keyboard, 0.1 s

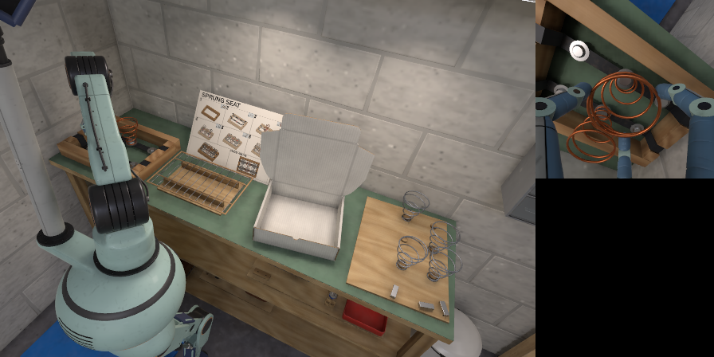R -623 785 1100, 1 100 0, -92 1 39, 89, tips 0 -54 147, 44 25 146, -46 26 146. Base. Camera 1715, 5 67 74, 100 -7 0

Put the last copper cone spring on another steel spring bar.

> x15
